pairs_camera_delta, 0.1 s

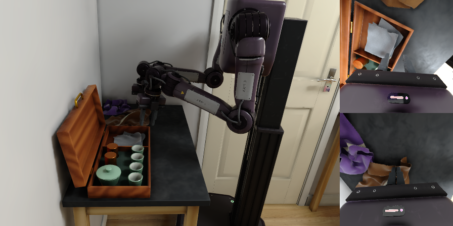R -144 -32 1370, -7 91 41, 100 8 -1, 2. L -96 39 1090, -20 90 40, 90 1 43, 38. Base. Camera 600, 6 -91 -41

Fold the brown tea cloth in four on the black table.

R: position x=+18 y=-1 z=+12 rotation rx=-0.1 ry=+1.1 rz=-0.1 grip=-2 | L: position x=+0 y=+0 z=+0
